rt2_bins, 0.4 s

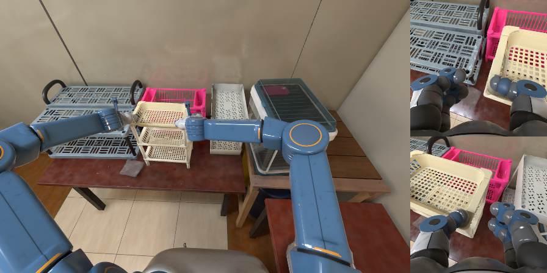R 648 104 376, 79 26 -56, 31 -95 0, 32, tips 0 -28 116, 16 27 118, -15 27 117. L 647 399 371, 73 24 -64, 31 -95 0, 32, tips 0 28 108, 15 -27 109, -15 -27 109. Camera 60 4 917, 67 3 -74, 5 -100 0

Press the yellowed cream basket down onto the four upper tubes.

0 128 128 118 128 126 128 181 128 128 128 128 128 128 128 128 128 128 128 118 128 128 128 182 128 128 128 128 128 128 128 128 128
